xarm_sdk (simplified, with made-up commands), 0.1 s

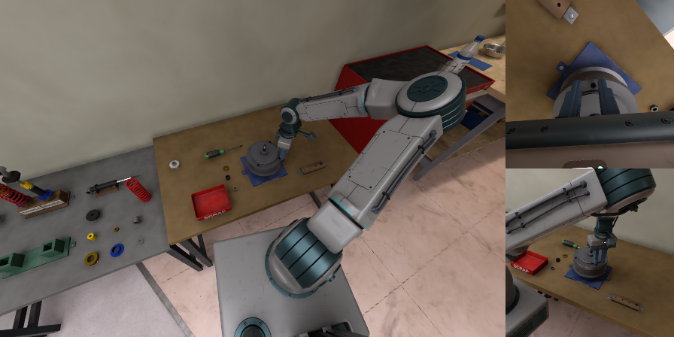R 485 -110 137, 0 1 -100, -82 57 1, 22. Base. Head -12 55. Camera -6 135 797, 55 -12 -82, -22 -98 0
arm.set_servo_cartesian([484.5, -109.8, 136.9, 179.5, 0.6, -124.6])
arm.set_gripper_position(170)
base.move(0.0, 0.0, 0.0)
head.move(-12.5, 55.5)

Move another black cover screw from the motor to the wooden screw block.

arm.set_servo_cartesian([485.5, -99.9, 121.9, 179.5, 0.7, -125.5])
head.move(-12.4, 55.5)
